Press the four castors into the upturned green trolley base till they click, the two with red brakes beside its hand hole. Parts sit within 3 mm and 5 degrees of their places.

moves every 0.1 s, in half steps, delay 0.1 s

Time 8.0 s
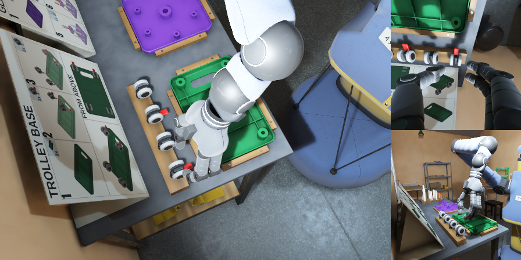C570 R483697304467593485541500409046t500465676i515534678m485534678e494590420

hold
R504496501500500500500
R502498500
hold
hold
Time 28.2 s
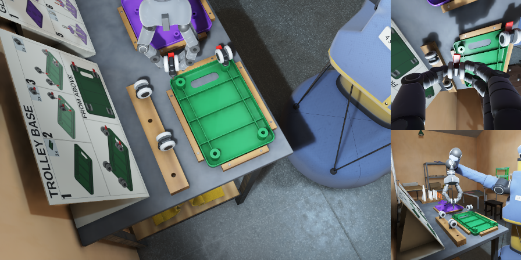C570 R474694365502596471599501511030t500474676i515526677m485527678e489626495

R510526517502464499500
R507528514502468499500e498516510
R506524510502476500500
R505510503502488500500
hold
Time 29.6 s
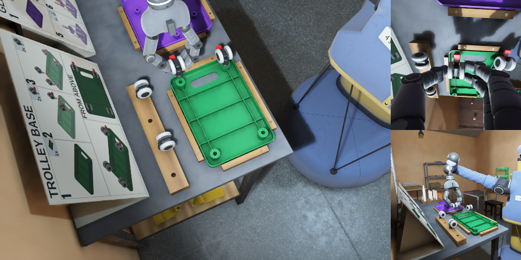C570 R476704368511596474592500539030t500474676i515526677m485526677e488631497

R502516499
R504508499
R504504501
R502504500
R502502500
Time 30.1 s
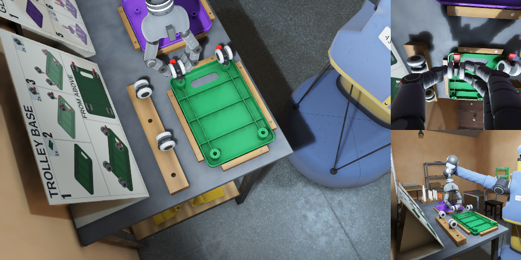C570 R476708368511596474592500539030t500474676i515526677m485526677e487633497

hold
hold
R502508500
R502518500
R502522500e499508504
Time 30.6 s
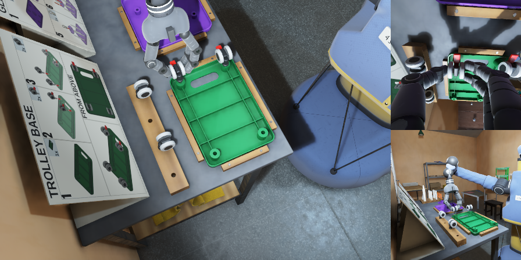C570 R475711368511596474592500539030t500474676i515526677m485526677e486635497

R502520499
R504516499
R502518500
R502520500
R502522500t500528488m500479493
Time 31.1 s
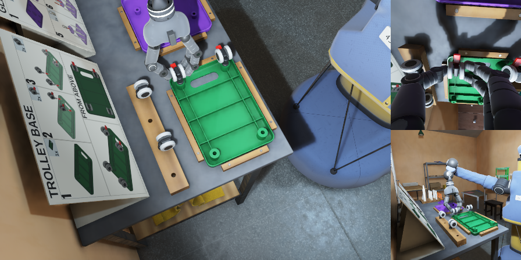C570 R475714368511596473592500539029t500474675i515526677m485526677e486635498

hold
hold
R502512500
R504502501
R504496501
R504490501
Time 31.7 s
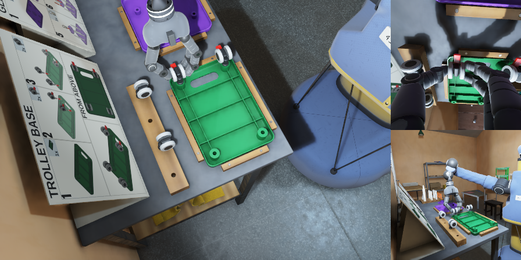C570 R475713368512596474592500539029t500475675i515526677m485527677e486636497

R504488499
hold
hold
hold
R502500500
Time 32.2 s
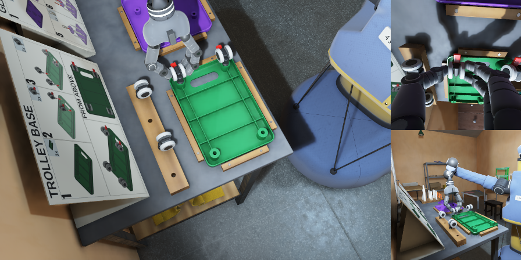C570 R476712368511596474592500539030t500475675i515527678m485527677e486635497

R502504500t500521492i500482495m500483495
Rt500507498i500494499m500494499
Rt500499500i500501500m500501500
Rt500498500i500502500m500502500
Rt500497500i500503500m500503500
Rt500497500i500504500m500504500
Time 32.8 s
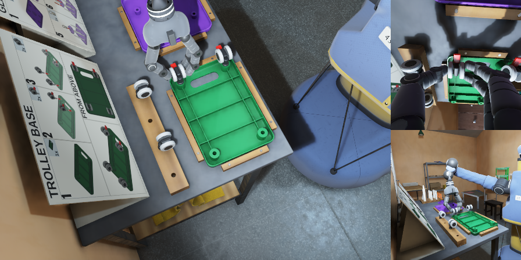C570 R476713368511596474592500539034t500472676i515528678m485529678e486636497

Rt500493500i500505500m500505500
Rm500503500
Rm500502500
Rt500498501
hold
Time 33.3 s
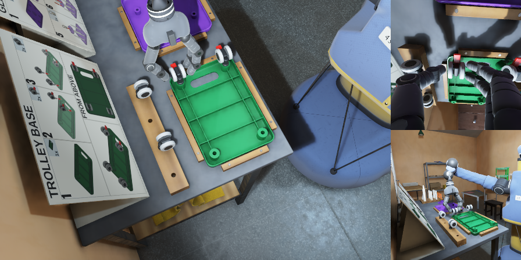C570 R476713368511596474592500539047t500465676i515534678m485534678e486636497

hold
R501486502
R499470506
R495448511500506500500e512488509
R495434513500512500500e515482508
R495436505500524502500
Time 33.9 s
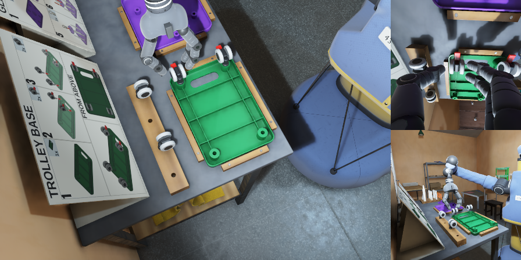C570 R474706370511596473593500537047t500464677i515534678m485534678e487634498

R491452496500534502500
R490470491500538500500
R488480489498538500500
R490486489498538501500e502498500
R490488489498538501500e502494499
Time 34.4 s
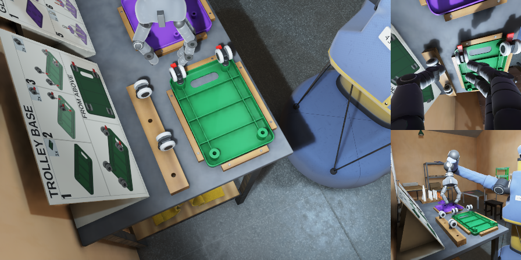C570 R471697369502596470600500506047t500464677i515534678m485534678e489631499

R491490487498538501500e500494498
R490492489498540501500e499496496
R490496489498540501500e498496491
R490496489498538501500e499494489
R490496489498538501500e497492487
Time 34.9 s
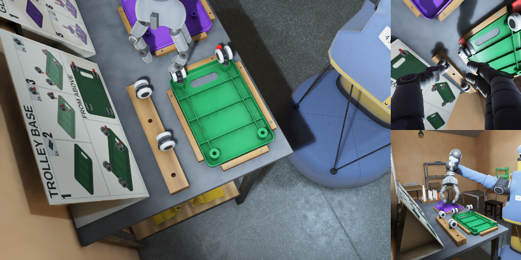C570 R467696366490595471596501471047t500464677i515534678m485534678e489628497

R490496489498538501500e498488485
R491498487498538501500
R489500487498538501500
R488502489498538501500
R488502489498538501500
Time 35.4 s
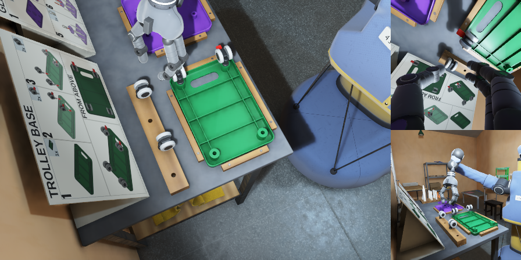C570 R463696363480595475580501439047t500464677i515534678m485534678e488623492

R489504487498538501500e497478470
R489506487500538500500
R489510487500538502500
R491514487498538501500
R492514492498532501500
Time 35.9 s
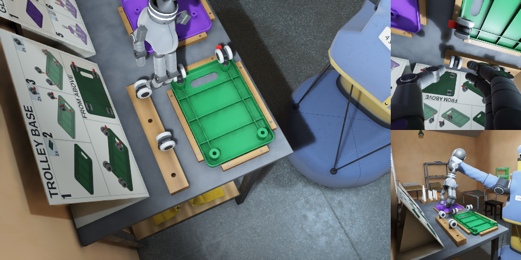C570 R459699360472594482554500416047t500464677i515534678m485534678e487617483

R496510493500522502500
R499506496500512502500
hold
hold
hold
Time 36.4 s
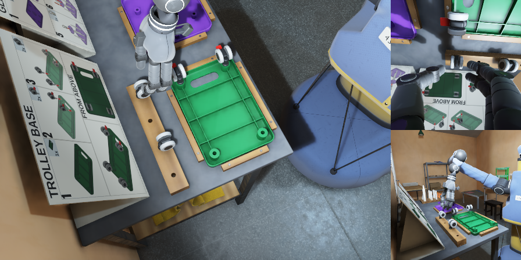C570 R458701359469594486541500409047t500464677i515534678m485534678e486615477

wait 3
R500504498
R499514498
R497526497500502498500e492510498
R493534496e491512496
R491536494
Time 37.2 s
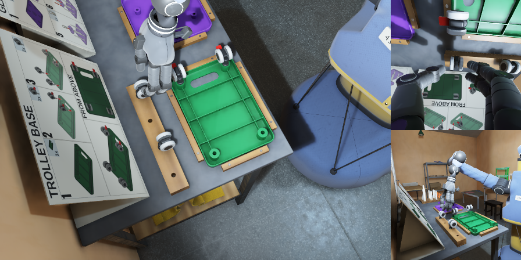C570 R457704358469594486540500409047t500464677i515534678m485534678e485616476

R491534496
R493524496
R495516497
R499508498
hold
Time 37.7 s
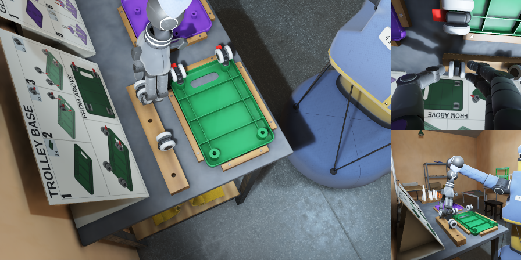C570 R454713357469594487540500408047t500464677i515534678m485534678e482619475

hold
Rt500505500i500496500m500496500
Ri500495500
Rt500506500m500495500
Rt500506500i500495500m500496500
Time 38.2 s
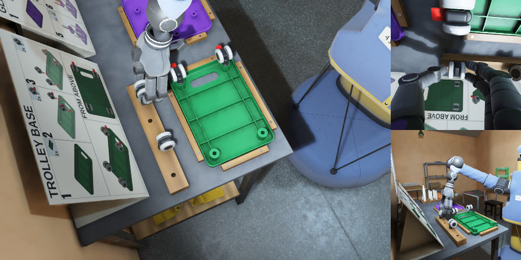C570 R454713357469594487540500408039t500469677i515530678m485530678e482619475

Rt500505500i500495500m500496500
Rt500505500i500495500m500496500
Rt500502499i500499500m500499500
Rt500512496i500492498m500492498
Rt500523491i500483494m500484495
Rt500530487i500476491m500477492
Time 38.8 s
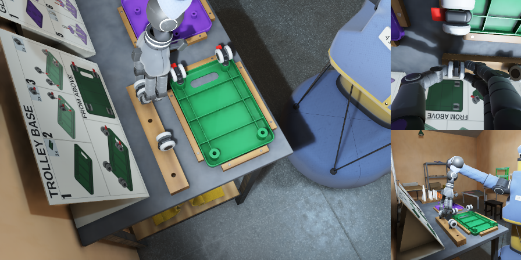C570 R454713357469594486540500408032t500473677i515528678m485528678e482619475

hold
Ri500475491m500476491
hold
hold
R504482501
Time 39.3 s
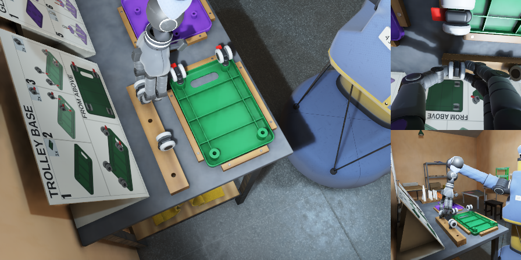C570 R454713357469594487540500408030t500475676i515527678m485527678e482619475

R504466499
R509446498500496500500e513484507
R516434496500488500500e518478511
R529430493502476500500
R540434487502468500500
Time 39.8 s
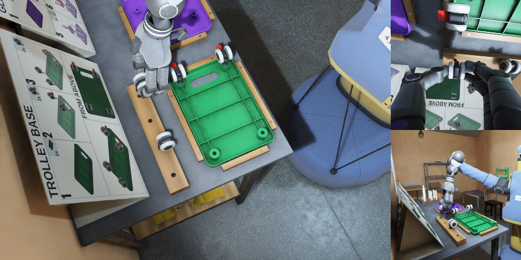C570 R456702357470594484546500411030t500475676i515527678m485527678e485616476

R552448482502462500500
R561460478502460499500
R570474476502460499500e509492506
R577484474502460499500e507492504
R581492473500460498500e504496501
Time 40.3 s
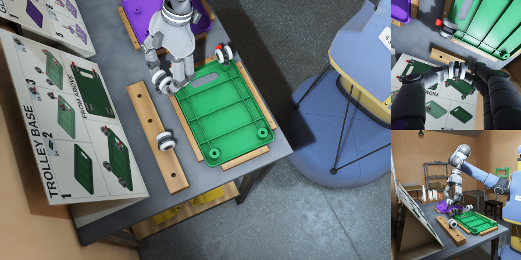C570 R471692351477595477573501432029t500475676i515527678m485527678e488612478

R581498471501460496500
R581500473503462497500
R581500473502460499500
R581498471500460498500e499496489
R581498471501460496500e499494487
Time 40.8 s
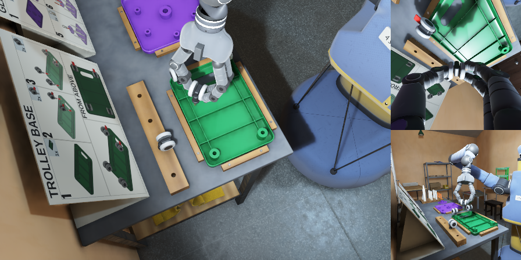C570 R492691344487595472593502462029t500475676i515527678m485527678e489609475

R583498471501460496500e498492483
R583500471501460496500e497492479
R580500470500460498500e496492474
R577506472500460498500e495496472
R570512476501460496500e492500473
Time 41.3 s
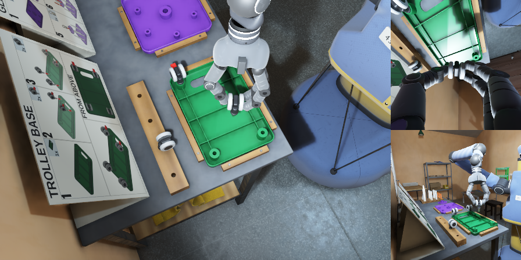C570 R513691336498596471600501497029t500475676i515527678m485527678e490604468

R561522480503460497500
R550530481501460496500
R543536484501462496500
R532534489500468498500
R522526493500476498500
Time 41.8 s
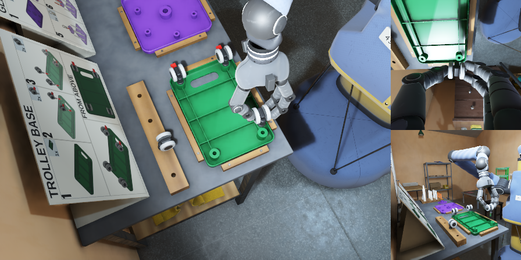C570 R527699331510596474595499532029t500475676i515527678m485527678e487603459

R512514495500486498500
hold
hold
R504496501
hold
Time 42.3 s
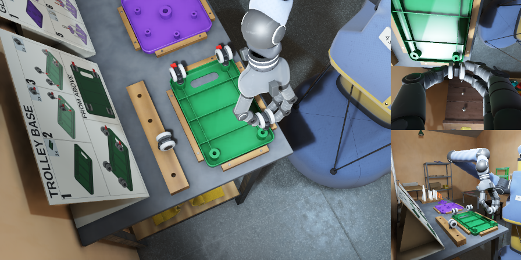C570 R529702330513596475592498540029t500475676i515527678m485527678e485605456

hold
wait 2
R502506500e499504506
R500516502500500502500e497508505
R500520502e493512504
R501520502e491514502
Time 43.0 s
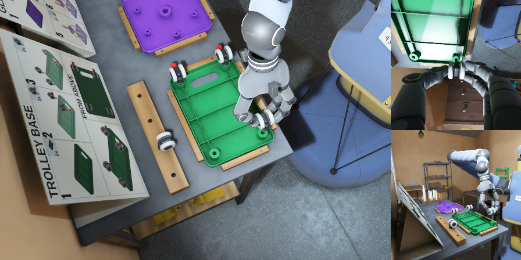C570 R529704331513596475592498540029t500475676i515527678m485527678e485605456

R502514500e491512502
R504508501e493510502
R504506501e495508505
R504506501e495508503
R502504499e495508503
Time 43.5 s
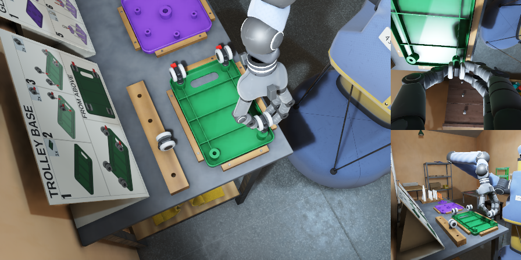C570 R528708331512596475592499540029t500475676i515527678m485527678e484607455

Re495506503
hold
hold
R502508500
R502518500
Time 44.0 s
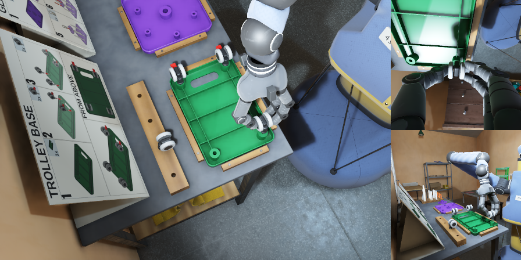C570 R528708331512596475592499540029t500475676i515527678m485527678e483607455

R502522500
R502520500
R502516499
R502516499
R502520499e494508499
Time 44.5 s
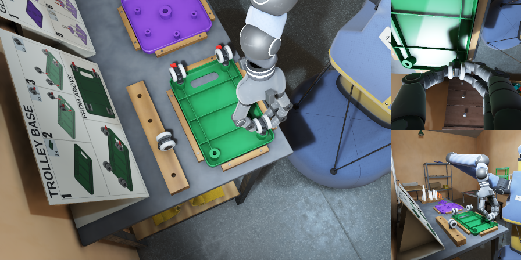C570 R528713331512596475592499540029t500475676i515527678m485527677e482609453

R502520499t500528488i500476492m500477493
R502520500
R502518500
R502510500
R502502499
R502494499
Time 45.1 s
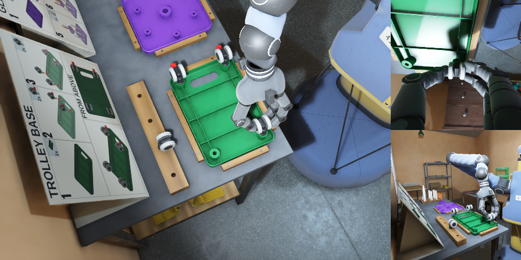C570 R528713331513596475592498540029t500476676i515527678m485527677e482609454

R504488501
R504488501
hold
hold
hold
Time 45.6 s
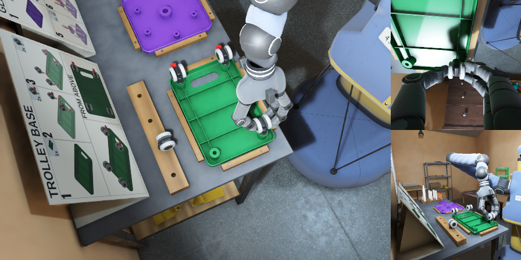C570 R528712331513596475592498540029t500475676i515527678m485527678e482609454

hold
R502500499
R502504499t500522491i500482494m500482494
R502504500t500508498i500494499m500494499
Rt500499500i500501500m500501500
Rt500498500i500502500m500502500
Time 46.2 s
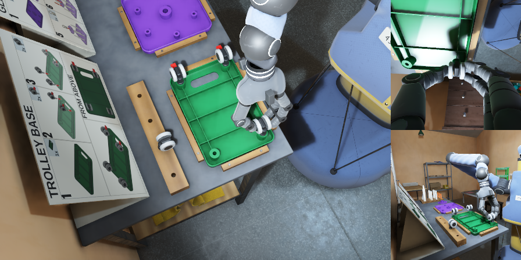C570 R528713331513596475592498540031t500475676i515528678m485528678e482609453

Rt500497500i500503500m500503500
Rt500497500i500504500m500504500
Rt500492500i500505500m500506500
Ri500503500m500503500
Rt500495500
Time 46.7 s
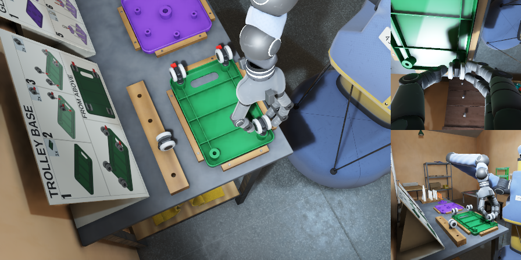C570 R528713331512596475592499540045t500466676i515534679m485534678e482609453

hold
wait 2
R501486502
R499470506500502500500e509494523
R491448510498506500500e518488537
R485434513500512500500
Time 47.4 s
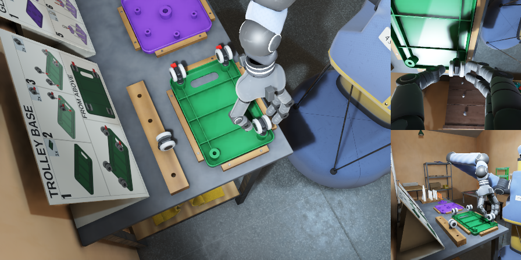C570 R527707332512596474592498538047t500465676i515534679m485534678e484607457

R476440506500524502500
R468456496500534502500
R461470490498538501500
R459478490498538501500
R459486492500540502500e506494501
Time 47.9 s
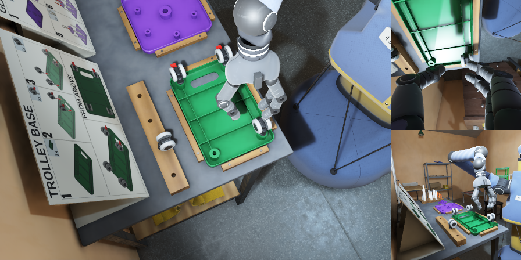C570 R519697332505596471599499514047t500465676i515534679m485534678e487605462

R459490490500540502500e505490497
R459492490497538503500e503494495
R457494489497538503500e500496494
R457498491497540503500e499498489
R457498489498540501500e499496485
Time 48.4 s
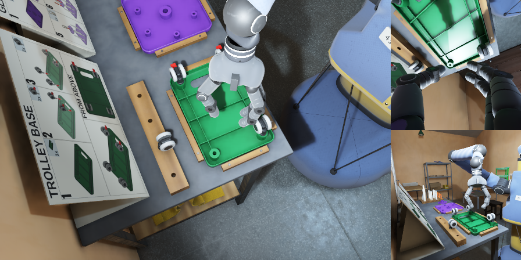C570 R507695329493595470598500479047t500465676i515534679m485534678e488603460

R457498489498538501500
R457496489499538504500
R457496489499538504500
R459498490497540503500
R457500489498540501500e500494475
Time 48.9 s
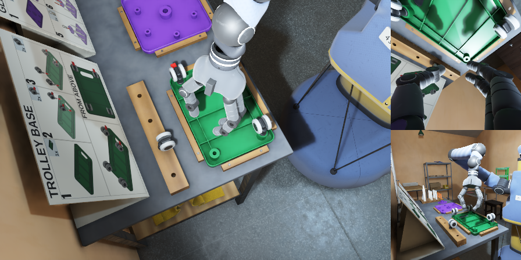C570 R494695327482595473584501446047t500465676i515534679m485534678e488601455

R455500489498538501500e503490472
R458504487497538503500
R458506487497540503500
R457512489500540502500
R457516489500538502500
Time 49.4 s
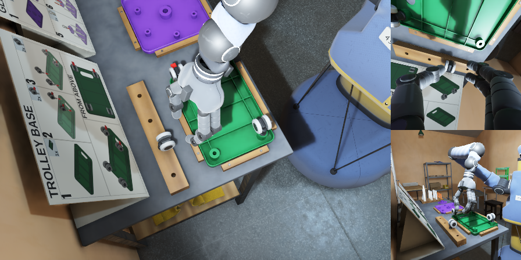C570 R482697324473594480559500419047t500465676i515534679m485534678e488599447

R465516491499530504500
R475512492497522503500e498502477
R488506497498512501500
R498500500
hold
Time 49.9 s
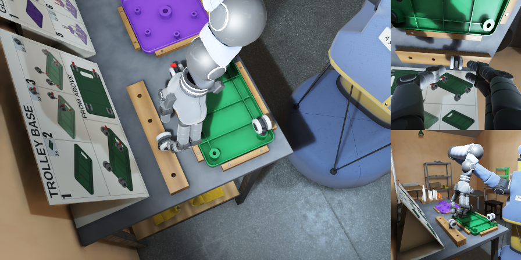C570 R474701322468594485541499409047t500465676i515534679m485534678e487598439

hold
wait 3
R500504498502502500500
R499514498
R495526497500502500500
R491532496
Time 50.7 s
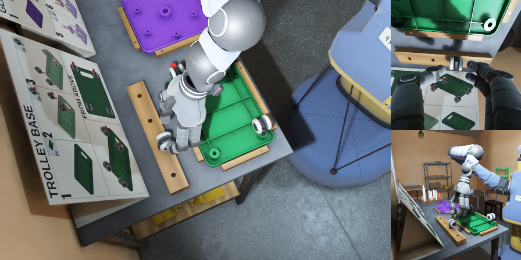C570 R474703322468594486540500409047t500465676i515534679m485534678e487599438

R489534495
R489534493
R493526496e489514493
R497516497
R500506498
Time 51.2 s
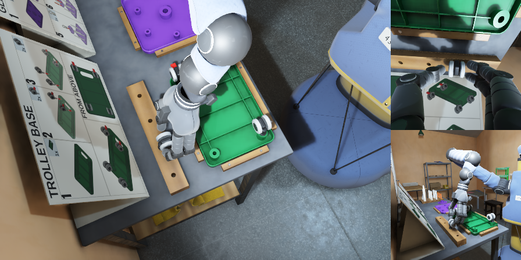C570 R470712321468594486540500408047t500465676i515534679m485534678e483603435

hold
hold
Rt500504500i500495499m500496500
Ri500494499m500495500
Rt500504500i500494500m500495500
Rt500504500i500495500m500495500
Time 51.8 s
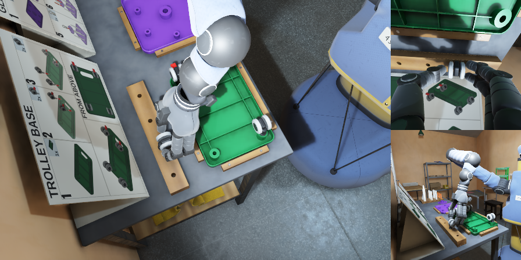C570 R470713321468594486540500408041t500467676i515531678m485531678e483604435

Rt500504500i500496500m500495500
Rt500504500i500495500m500495500
Rt500499500i500499500m500499500
Rt500510497i500492498m500492498
R502498500t500522492i500484494m500484494
Rt500530487i500478491m500478491
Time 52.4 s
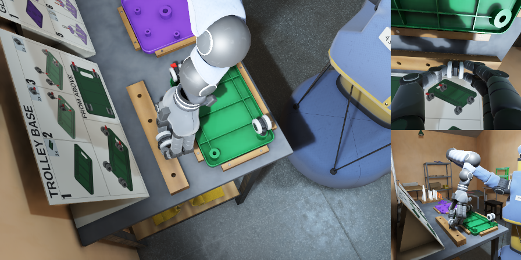C570 R470713321468594486540500408032t500471676i515525678m485526678e483604435

Rt500528488
Rt500528488i500477492m500477492
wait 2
R502484500
R504468501
R506446501500496500500
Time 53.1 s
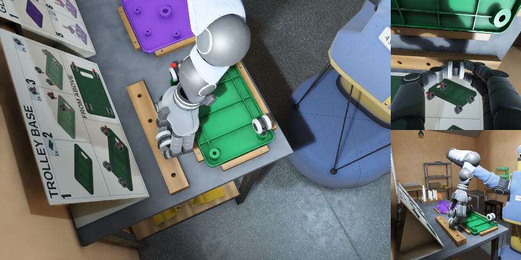C570 R470711321468594486540500408030t500473676i515525678m485525678e483604435

R508432500502490500500e517478521
R511428499501478502500e520478528
R517434498502468500500e514488534
R523450499502462500500e505498536
R525464500502460500500e502504533
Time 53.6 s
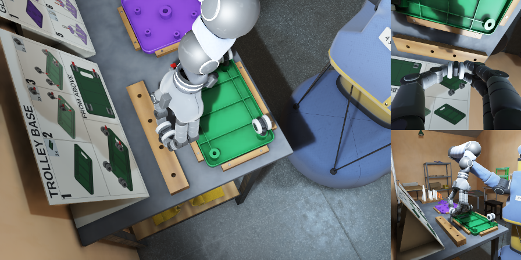C570 R473696320471594481556501417030t500473676i515525678m485525678e487598442

R527478499502460500500e499508529
R528482497502462499500e498510526
R530486497502462499500e496512524
R530490497502462500500e494514523
R532494498502462500500e493514521
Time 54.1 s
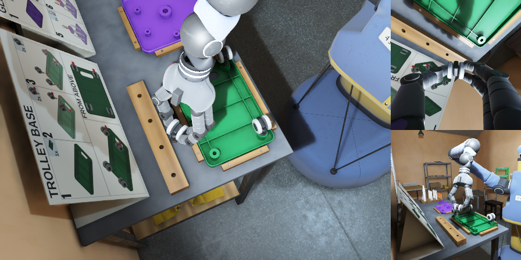C570 R481691320480594473584502445030t500473676i515525678m485525678e488599450

R530496497502462499500e493512519
R530496497502460499500
R529498499502460499500
R529500499502462499500
R530502497502462500500
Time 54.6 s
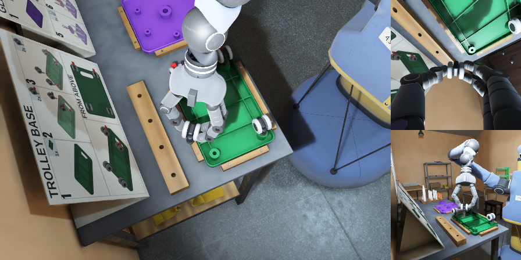C570 R487691319490595470597502475030t500473676i515525678m485525678e487601453

R530506495502462500500e494510507
R528510497502462499500e495510505
R525512498502460499500e491514504
R521516497502460499500e487516501
R521524497500462498500e488516497
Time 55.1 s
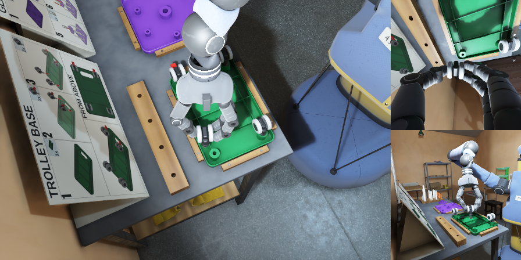C570 R494694318501595470599502511030t500473676i515525678m485525678e486603453

R519528497502464500500
R515526498502468500500
R511522499500476500500
R504512501500488500500
R502502500500496500500
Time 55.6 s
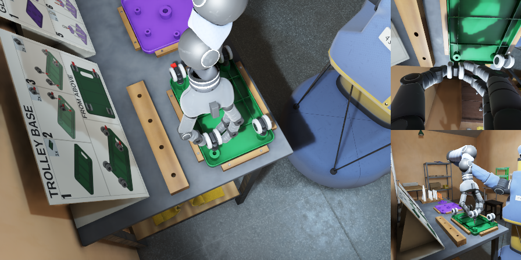C570 R498701318509596472593502538030t500473676i515525678m485525678e484605451

hold
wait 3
R504498501
hold
hold
hold
